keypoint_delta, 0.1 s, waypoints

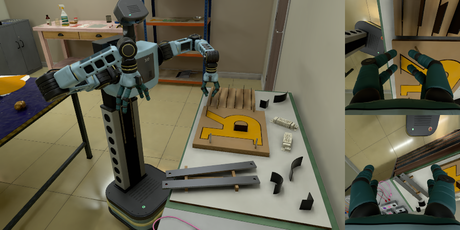R -172 468 916, 0 100 0, 62 0 78, 112, tips 19 -66 131, 19 66 131, -19 66 131, -19 -66 131. L 202 656 1375, 0 100 -1, 97 0 -24, 22, tips 19 19 131, 19 -19 131, -19 -19 131, -19 19 131. Base. Camera 794, -2 50 86, 100 3 0

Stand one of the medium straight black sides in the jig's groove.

R500500500501500499501500499r500500500 L513502532496499504505499502t500500500i500500500m500500500r500500500 B500500500
